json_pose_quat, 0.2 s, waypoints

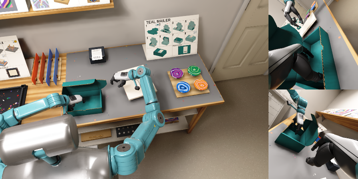R 610 -240 929, 13 36 -93, 32 87 38, 18, tips 15 24 124, 15 70 125, 6 44 74. L 542 16 852, 18 11 -98, -51 86 0, 45, tips 15 -5 124, 15 -88 125, 7 -44 75. Base. Camera -116 -246 1887, 57 -9 -82, -16 -99 0
{"right": {"position": [0.610, -0.240, 0.929], "rotation": [0.031, 0.174, 0.966, 0.190], "gripper": 0.018, "thumb": [0.015, 0.024, 0.124], "index": [0.015, 0.070, 0.125], "middle": [0.006, 0.044, 0.074]}, "left": {"position": [0.542, 0.016, 0.852], "rotation": [0.101, -0.264, 0.959, 0.030], "gripper": 0.045, "thumb": [0.015, -0.005, 0.124], "index": [0.015, -0.088, 0.125], "middle": [0.007, -0.044, 0.075]}, "base": [0.000, 0.000, 0.000]}

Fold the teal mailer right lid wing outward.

{"right": {"position": [0.637, -0.203, 0.934], "rotation": [0.034, 0.178, 0.966, 0.187], "thumb": [0.015, 0.024, 0.125], "index": [0.015, 0.069, 0.126]}, "left": {"position": [0.545, 0.018, 0.812], "rotation": [0.102, -0.263, 0.959, 0.029]}}
